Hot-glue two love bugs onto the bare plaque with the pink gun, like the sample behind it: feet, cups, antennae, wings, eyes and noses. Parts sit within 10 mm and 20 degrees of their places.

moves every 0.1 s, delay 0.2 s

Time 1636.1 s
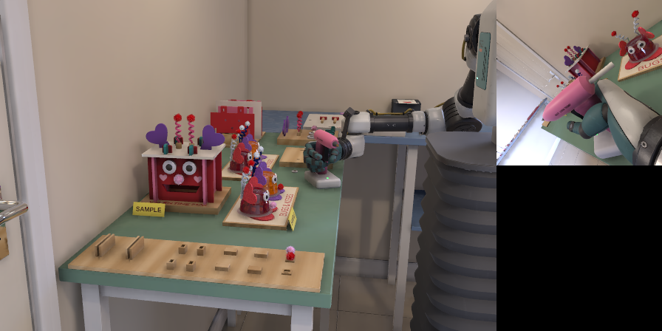C516 R547590585493507400400497506013t518517625i521548622m505543618r491528589l481534598e650568620

Rt499502501i499496496m500498495r500500493l504496494
Rt498498501i500496496m500498495r500501494l504496493
Rt497493501i500496496m500498495r500501494l503497494
Rt497488501i500496496m500498495r500501494l502498495
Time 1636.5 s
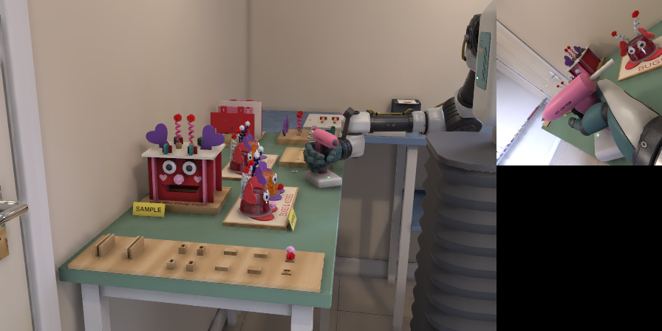C516 R547590585493507400400496506003t517522625i520541616m505539610r492525578l483528591e650568620

Rt497485500i500497496m500499495r499501494l502499495
hold
hold
Rt503517497i500498496m500500499r500502495l503500496
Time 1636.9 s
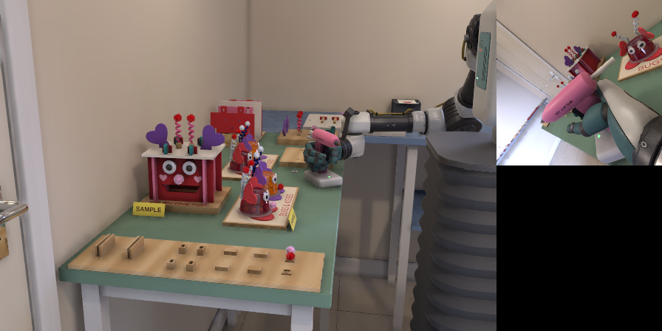C516 R547590585493507400400496506013t514509626i520537611m505537604r492525575l482527586e650568620

hold
Rt502513498i499498496l503501497
Rt501504499i499498495
R499500498
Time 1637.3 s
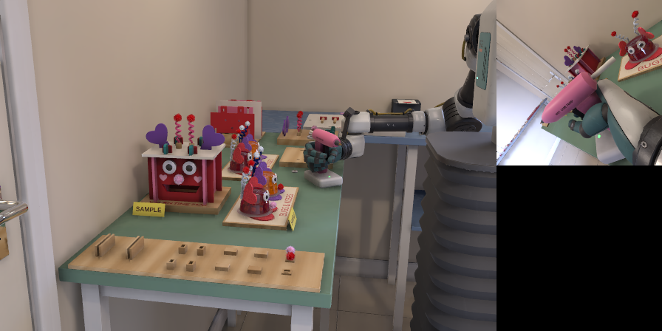C516 R547590585493507400400496506000t516523623i520534607m505537603r492526575l483528584e650568620

hold
hold
hold
hold
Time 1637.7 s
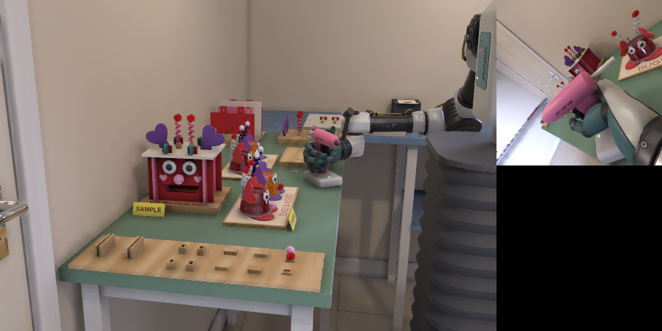C516 R546590585493507400400496506000t517523623i519533603m505537603r492526575l483528584e650568620

R500487499
R499475500501500500500
R497471504504501503500
R494478511509502507500l503500497
R489485523516505514500
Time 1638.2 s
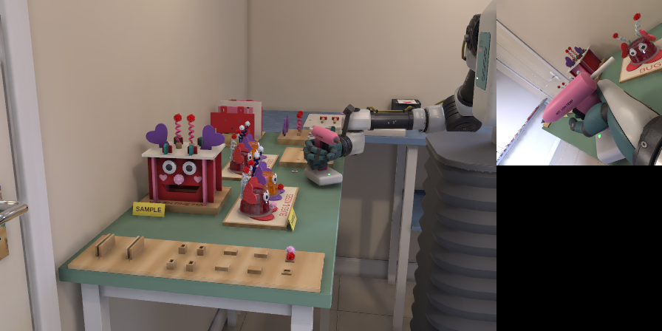C516 R546586585493507400400496506000t517523623i519533603m505537603r492526575l482528584e651565622

R484488534523506520500l503501497
R480490542529508524500
R479490545531508526500
R479490546532509527500
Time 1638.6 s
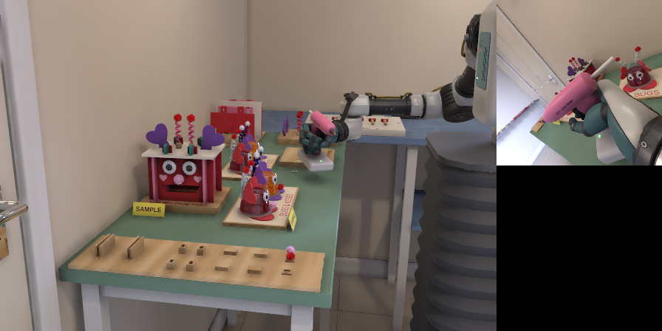C516 R542580593486523404403479509000t517523623i519533603m505537603r492526575l482528583e649558628

R479491544531509527500
R480493542531509527500
R480493541531509527500
R480494541532509527500
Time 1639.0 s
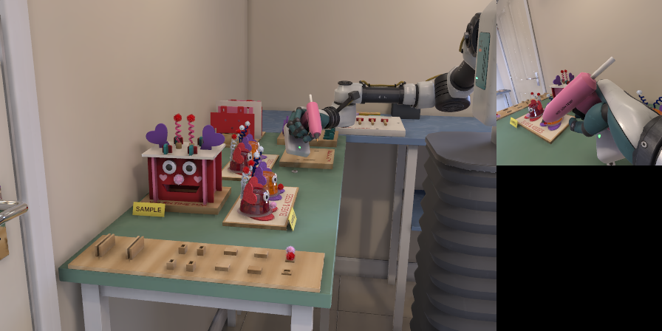C516 R532578613459552425420441502000t517523623i519533603m505537603r492526575l482529582e645552633

R480494542532509527500
R480495542532509527500
R480494544532509526500
R480495543531509526500
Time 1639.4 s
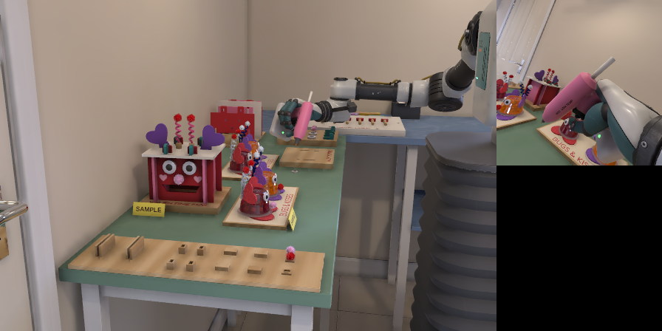C516 R523577631432558454444419481000t517523623i519533603m505537603r492526575l482529582e639553632

R481496541530508524500
R485498530524506519500
R489497519517505514500
R495498508509503507500
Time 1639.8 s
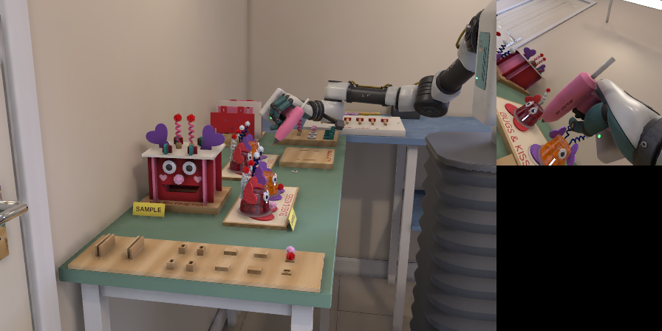C516 R516576647413546480466417457000t517523623i519533603m505537603r492526575l482529582e631555630

R499497502
hold
hold
hold
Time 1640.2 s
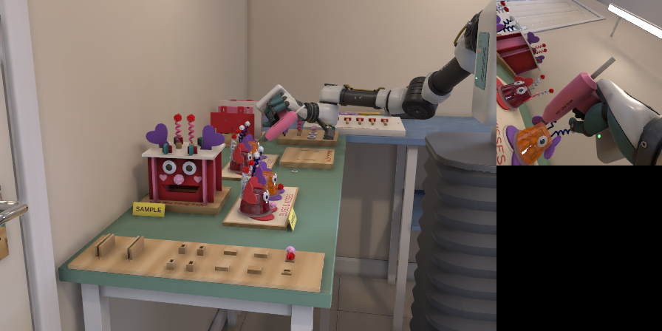C516 R512575652407537490474420445000t517523623i519533603m505537603r492526575l482529582e624556629

hold
R502496499
hold
hold
hold
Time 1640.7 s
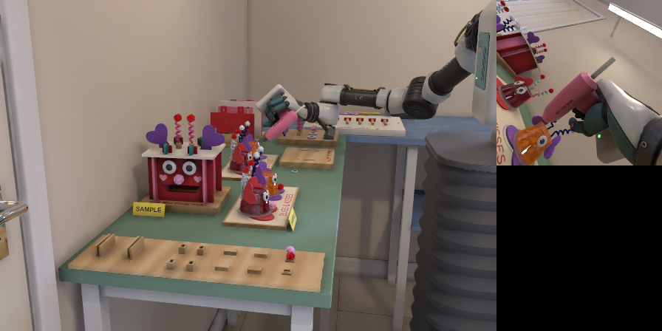C516 R512575653407537490474420446000t517523623i519533603m505537603r492526575l482529582e625556629

Ri500499495m501498493
Rl503501497
Ri500499495
Ri500499496m500499498
Ri501498494m499498497
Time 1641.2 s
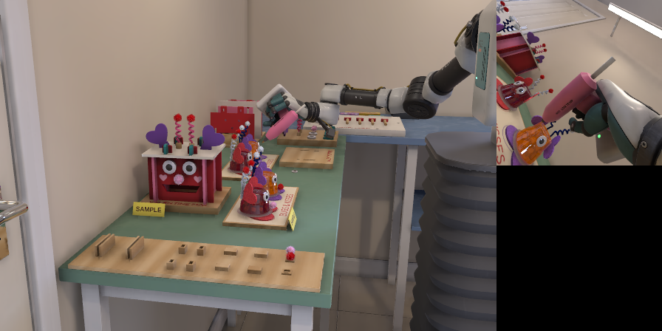C516 R512575653407537490474420446000t517523623i519532598m506535597r492526575l482529581e625556629

Ri501498494m499497496l503501498
hold
R501497499501500500500
hold
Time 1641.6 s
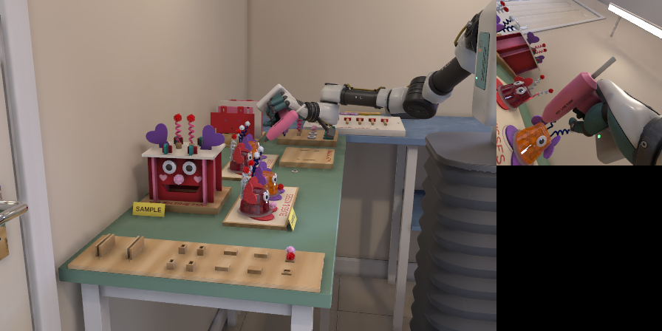C516 R512575653407537490474420446000t517523623i520532595m505534596r492526575l482530580e625556629

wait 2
R498503499
R494507500501499501500
R492510501
R493507501501499501500
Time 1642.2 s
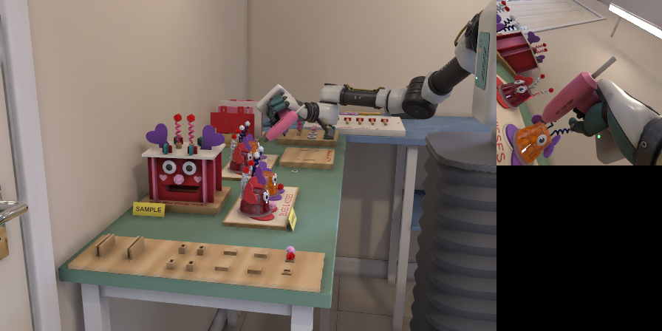C516 R512576653407536491474420445000t517523623i520532595m505534595r492526575l482530580e624556629

R495504500
R497500500
hold
hold
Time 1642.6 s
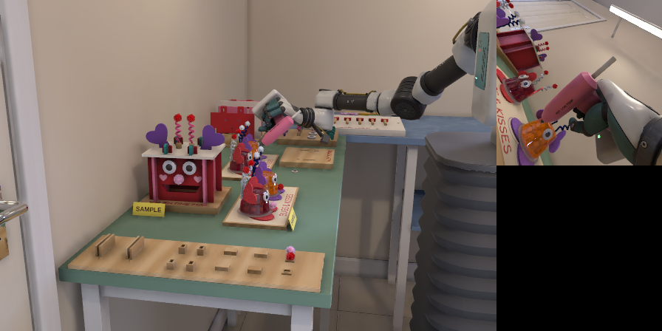C516 R509579654407535490476420444000t517523623i520532595m505534595r492526575l482530580e616556626

hold
Ri499499494m501498492
Ri499498493m501495489l503501498
Rl503501497
Rt500501500m500495492l504501497
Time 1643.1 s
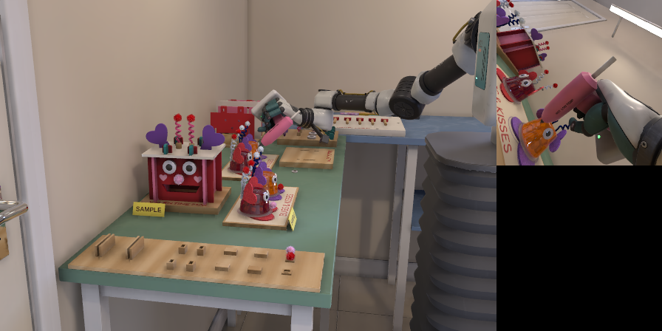C516 R508580654407535490476420444000t517523623i520532593m505534593r492526574l482530580e615555626

Ri500499497m500496493
Rt500502500l504501497
Rl504502496
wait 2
Ri500499493m500496489
Rm500495488
Rl505502496
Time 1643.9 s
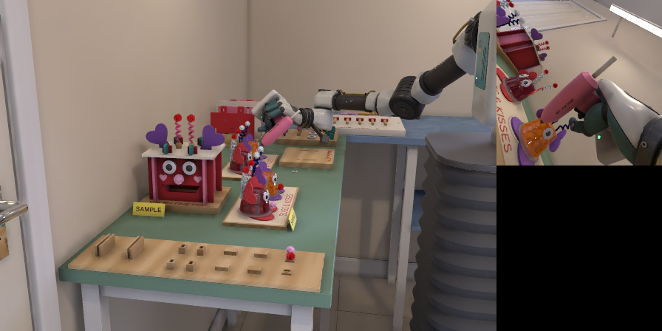C516 R509580654407535490476420444000t517523623i519531591m505533592r492526574l481531579e615555626

Rt500502500i500499497m500496491
hold
hold
Rl505502496
hold
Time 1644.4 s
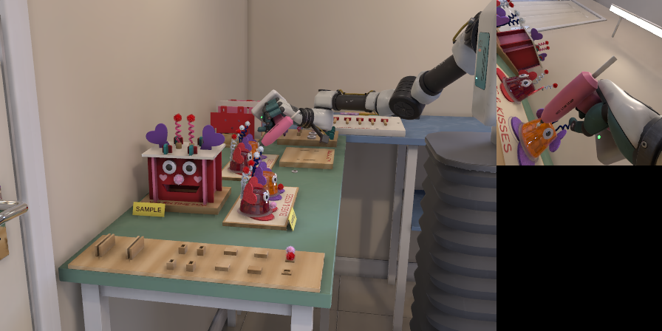C516 R509580654407535490476420444000t517523623i519531588m505532589r492526574l481533577e615555626

hold
R501495499
R500492499
R499488499
R499488499
R500490498
R501493498
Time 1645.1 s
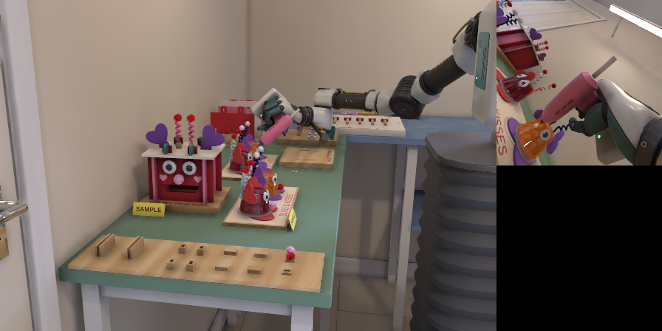C516 R508578654407535490476420444000t517523623i519531588m505532589r492526574l481533577e615555626

hold
hold
hold
Ri500501506m500502508
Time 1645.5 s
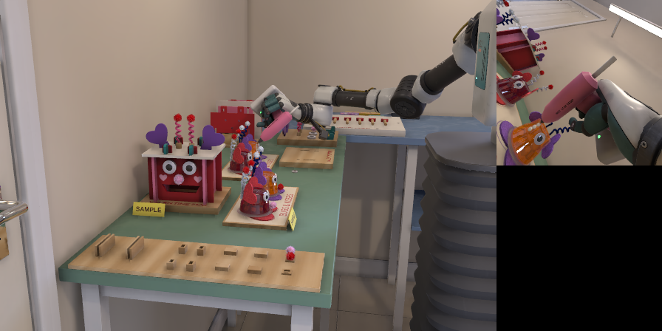C516 R508576654407535490476420444000t517523623i519531588m505532589r492526574l481533577e616555627

Rm500506510
Ri500502506m500509512
Ri500501505m500508510
Rm500500505l505502496
Ri501498503m500496501
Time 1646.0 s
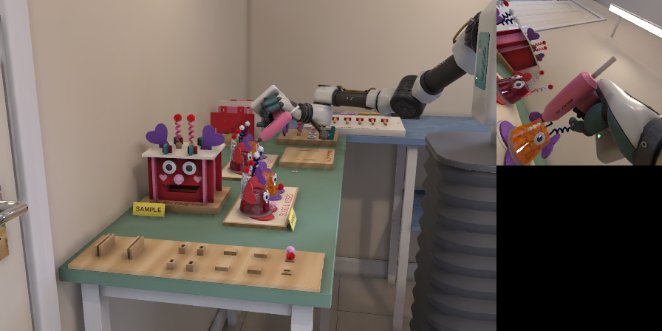C516 R508576654407535490476420444000t517524623i519533596m505538599r492526575l481533578e616555627

Ri500499502m500495498
hold
hold
Ri500500499m500499499
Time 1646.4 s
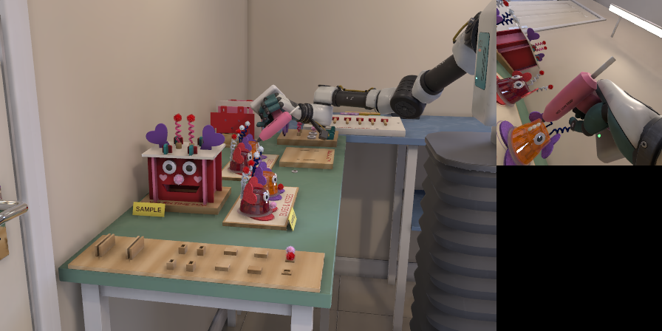C516 R508576654407535490476420444000t516525623i520533601m505537604r492526575l481534578e616555627

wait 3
R503493492
R505489483498499498500
R514489468485494489500
R523494454470487479500
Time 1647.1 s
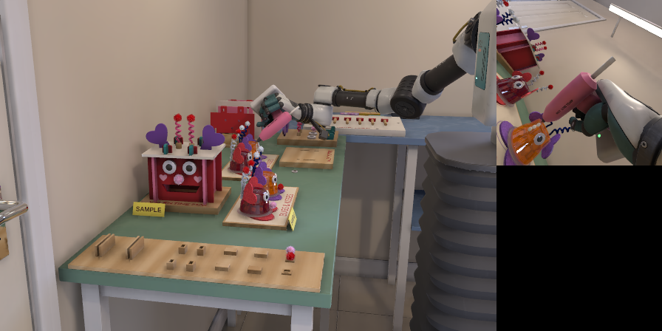C516 R508575653407535490476420445000t517525623i520533600m505535603r492526575l481534578e619556627

R531500441459483469500
R534504433455481465500
R537507427454481461500
R538510423454482459500
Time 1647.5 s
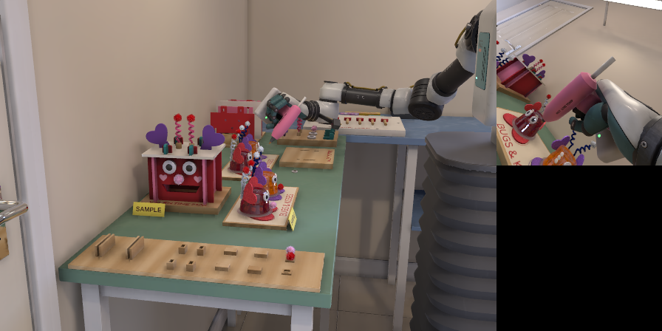C516 R517575634424550459458413472000t517525623i520533600m505535603r492526575l481534578e634557629

R538512423456483457500
R537515426457484456500
R535519433457486456500
R531525442458488458500
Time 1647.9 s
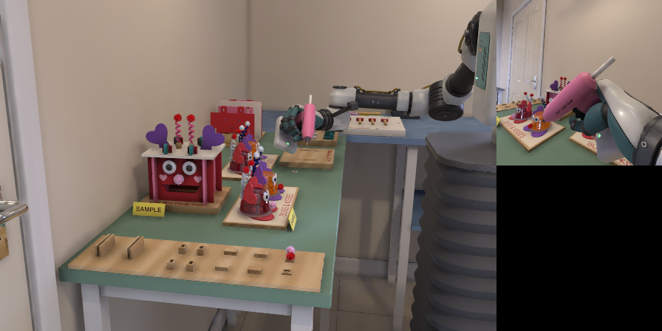C516 R533579604465542416420441504000t517524623i520533600m505535603r492526575l481534578e645560627

R522526459468492468500
R511522479483496483500
R503513494
R500505500500499499500
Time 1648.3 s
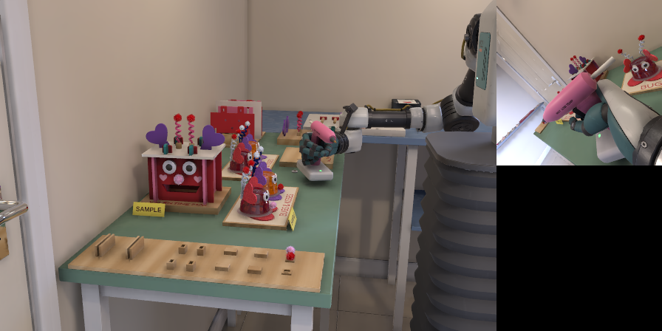C516 R544587585490509401401486509000t517524623i520533600m505535603r492526575l481534578e649568620

R500500500
hold
hold
R500500499r500500497l503500498
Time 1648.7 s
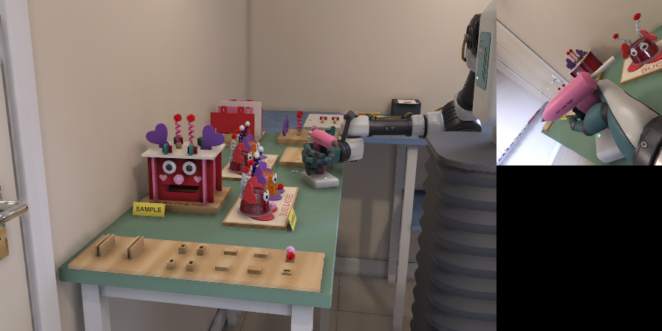C516 R545590584492504400401491508000t517525623i520533600m505535603r492526575l481534578e649570618

Rr500500499l501500499
Rt500499500i500501500m500501500r500501501l499501500
Rt500496500i500503501m500503501r499503501l498502500
Rt500493501i501507505m500507504r499504503l498502502
